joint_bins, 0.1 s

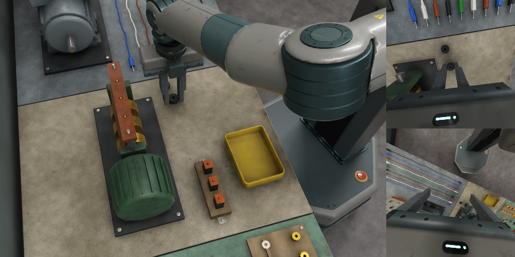R joints 125 64 -80 138 -47 105 -99, 323 -301 399, 0 0 -100, 0 100 0, 128. L joints 89 -1 -111 87 -90 70 -19, 551 -110 27, 0 0 -100, -96 27 0, 25. Torso joints 726. Camera 809 380 763, -29 -45 -85, -85 52 2

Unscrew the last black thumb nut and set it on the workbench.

128 128 128 128 128 128 128 255 127 128 128 127 127 128 128 0 128
